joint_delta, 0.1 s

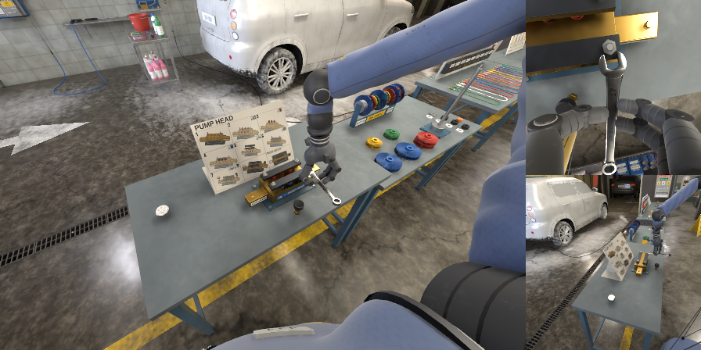R joints 123 47 -138 124 -70 11 -116, 576 -368 117, -14 -14 -98, 8 -99 13, 10, tips 0 -19 159, 15 14 161, -15 14 161. Torso joints 719. Base. Head -15 46. Camera 134 -28 695, 67 -18 -72, -26 -97 0

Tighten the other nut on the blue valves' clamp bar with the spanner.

R480509526494481494496490t500510494i500491495m500491495 T501 B500500500
